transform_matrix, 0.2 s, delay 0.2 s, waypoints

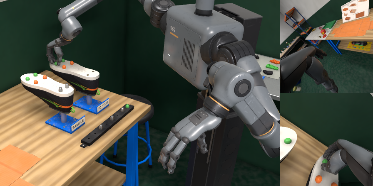R 455 -566 199, 0 0 -100, 47 -89 0, 20, tips 17 28 124, 25 64 125, 6 65 125, -13 40 67. L 413 472 382, 0 0 -100, -100 0 0, 96, tips 17 13 122, 29 -106 123, 6 -107 125, -18 -107 121. Base. Camera 879 1078 978, -42 -77 -49, -89 45 5
right matrix: 0.885 0.465 0.001 0.455 0.465 -0.885 0.002 -0.566 0.002 -0.002 -1.000 0.199; gripper: 0.020; thumb: 0.017 0.028 0.124; index: 0.025 0.064 0.125; middle: 0.006 0.065 0.125; ring: -0.013 0.040 0.067
left matrix: 0.000 -1.000 0.000 0.413 -1.000 0.000 -0.001 0.472 0.001 0.000 -1.000 0.382; gripper: 0.096; thumb: 0.017 0.013 0.122; index: 0.029 -0.106 0.123; middle: 0.006 -0.107 0.125; ring: -0.018 -0.107 0.121
base: 0.000 0.000 0.000

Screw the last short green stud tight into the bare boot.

right matrix: 0.663 0.749 0.003 0.455 0.749 -0.663 0.001 -0.565 0.003 0.002 -1.000 0.195; gripper: 0.010; thumb: 0.017 0.034 0.124; index: 0.024 0.058 0.125; middle: 0.006 0.060 0.125; ring: -0.013 0.040 0.066
left matrix: 0.000 -1.000 0.000 0.413 -1.000 0.000 0.000 0.473 0.000 0.000 -1.000 0.382
